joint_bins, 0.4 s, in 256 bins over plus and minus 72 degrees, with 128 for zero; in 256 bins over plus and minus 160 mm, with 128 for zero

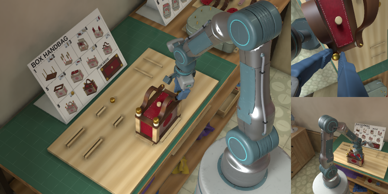R joints 12 9 137 -5 25 112, 408 -87 163, 15 -7 -99, 87 -47 17, 21. Torso joints 176. Camera -260 774 1404, 45 -46 -76, -71 -70 0

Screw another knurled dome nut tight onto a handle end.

128 128 128 127 128 130 87 128
